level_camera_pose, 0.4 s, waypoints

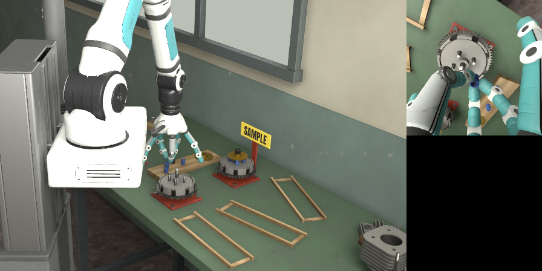R -76 763 1611, 0 100 1, -19 -1 98, 11, tips 0 -12 146, 89 -29 146, 8 11 146, -8 11 147, -91 -30 144. Base. Camera 904, 1 39 92, 100 -4 0
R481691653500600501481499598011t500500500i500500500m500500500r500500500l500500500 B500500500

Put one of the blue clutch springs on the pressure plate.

R481700652500600500481500598000t500506497i501500500m497495497r504495497l502501500
